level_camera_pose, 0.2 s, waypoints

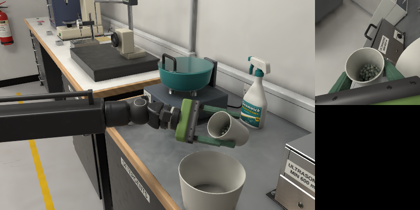R 193 392 639, 96 9 -26, -24 71 -67, 68. Camera 583, -1 44 90, 100 1 0
R548598410596509474476571433068

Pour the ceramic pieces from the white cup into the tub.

R552596405597507478481579442059
